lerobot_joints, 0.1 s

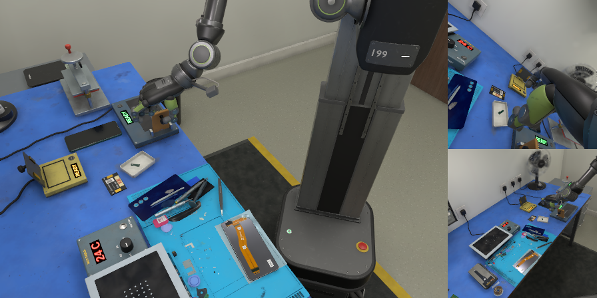R joints 15 131 112 123 13 35 -44, 305 -537 934, 13 -21 -97, 53 -81 24, 33, tips 19 18 99, 19 83 98, 6 50 70, -12 46 64, -26 44 58. Torso joints 818. Camera 934 -178 1502, -70 -19 -69, -26 97 -1
{"j1.pos": 14.6, "j2.pos": 131.4, "j3.pos": 111.7, "j4.pos": 122.9, "j5.pos": 12.8, "j6.pos": 34.6, "j7.pos": -44.4, "grip.pos": 39, "thumb_x.pos": 18.5, "thumb_y.pos": 17.6, "thumb_z.pos": 99.4, "index_x.pos": 18.8, "index_y.pos": 83.2, "index_z.pos": 98.5, "middle_x.pos": 6.4, "middle_y.pos": 50.4, "middle_z.pos": 70.5, "ring_x.pos": -12.1, "ring_y.pos": 46.4, "ring_z.pos": 63.5, "little_x.pos": -25.8, "little_y.pos": 43.8, "little_z.pos": 57.7, "t1.pos": 817.9}

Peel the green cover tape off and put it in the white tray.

{"done": true}
